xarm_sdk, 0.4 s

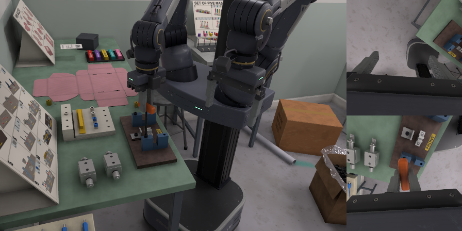R 445 43 184, 0 1 -100, -100 9 0, 17. L 433 318 287, 0 0 -100, 0 -100 0, 110. Base. Camera 995 594 633, -67 -53 -52, -66 75 7
right.set_servo_cartesian([445.1, 43.1, 184.0, -180.0, 0.8, -94.9])
right.set_gripper_position(130)
left.set_servo_cartesian([433.2, 318.3, 286.8, 179.9, 0.1, 0.0])
left.set_gripper_position(850)
base.move(0.0, 0.0, 0.0)

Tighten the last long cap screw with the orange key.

right.set_servo_cartesian([443.6, 43.5, 191.7, -180.3, 0.9, -94.1])
right.set_gripper_position(3)
left.set_servo_cartesian([433.2, 318.1, 286.8, 180.0, 0.0, 0.0])
